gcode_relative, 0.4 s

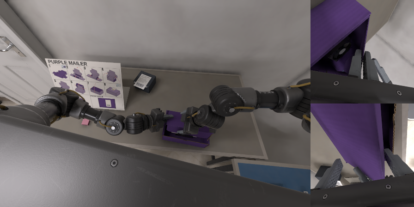R 384 -54 942, 19 34 -92, -98 1 -20, 86. L 406 5 924, 53 -72 -45, 57 -9 82, 6. Base. Camera 114 17 1552, 49 12 -86, 24 -97 0

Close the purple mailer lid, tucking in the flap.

T1 G91 G1 X-9.3 Y-0.1 Z-21.4 A0.0 B0.0 C0.0 S85.8
T2 G91 G1 X-6.5 Y0.2 Z-11.4 A0.4 B-9.6 C-0.3 S6.0
